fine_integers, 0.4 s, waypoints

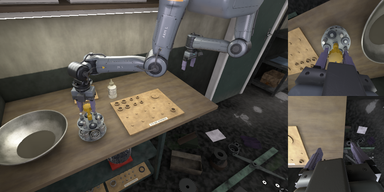R 274 -281 1001, 0 0 -100, 0 -100 0, 94. L 272 526 995, 0 0 -100, 63 77 0, 49. Base. Camera -345 695 1519, 60 -53 -60, -63 -77 4
27357,-28117,100137,-31414,-2,1,9400,27163,52553,99532,10562,29557,38,4880,0,0,0

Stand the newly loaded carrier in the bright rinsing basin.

27358,-28099,100127,-31413,-2,5,9400,27109,52554,99569,-2832,31282,-7,4880,-7,-3,-3
